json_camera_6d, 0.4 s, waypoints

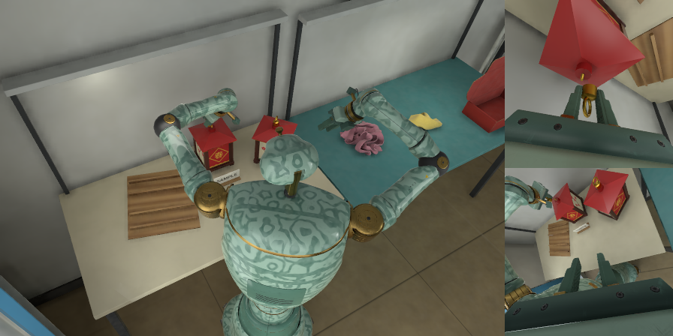R 263 -146 1406, -57 31 76, 81 3 59, 30. L -188 -201 1703, -43 32 85, -61 59 -53, 25. Base. Camera 1445, 3 -64 -77
{"right": {"position": [0.263, -0.146, 1.406], "rotation": [-0.157, -0.951, 0.267, 0.809, 0.031, 0.587], "gripper": 0.030}, "left": {"position": [-0.188, -0.201, 1.703], "rotation": [0.670, 0.740, 0.061, -0.607, 0.593, -0.530], "gripper": 0.025}, "base": [0.000, 0.000, 0.000]}

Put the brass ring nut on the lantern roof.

{"right": {"position": [0.263, -0.146, 1.406], "rotation": [-0.157, -0.951, 0.266, 0.808, 0.031, 0.588], "gripper": 0.030}, "left": {"position": [-0.176, -0.214, 1.708], "rotation": [0.657, 0.752, 0.052, -0.627, 0.583, -0.516], "gripper": 0.000}, "base": [0.000, 0.000, 0.000]}
